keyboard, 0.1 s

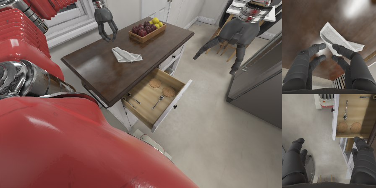R 312 261 331, 0 100 0, -79 0 62, 126, tips 18 -74 147, 18 74 147, -18 74 147, -18 -74 147. L -193 317 626, 12 99 -11, 99 -13 -7, 16, tips 18 16 147, 18 -16 146, -18 -16 147, -18 16 147. Camera 1322, 0 84 54, 100 0 0

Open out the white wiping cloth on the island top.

L> d7 r9 s5 q8 j1
